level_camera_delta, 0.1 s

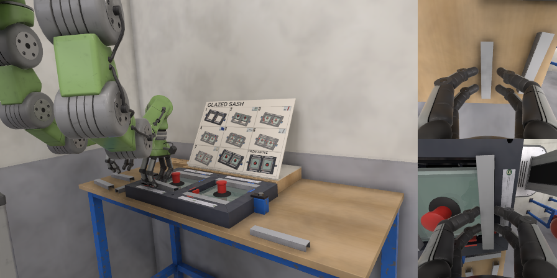R -201 294 968, -12 99 -6, -64 -12 -76, 19, tips 18 -17 146, 18 17 146, -18 17 146, -18 -17 146. L -404 303 1232, 0 100 0, -64 0 -77, 32, tips 18 24 147, 18 -24 147, -18 -24 147, -18 24 146. Base. Camera 351, -1 16 99, 100 7 0

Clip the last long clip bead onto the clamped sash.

R500501500497499496485t500512496i500483493m500483493r500517493 L500500500500500500499t500500500i500500500m500500500r500500500 B500500500
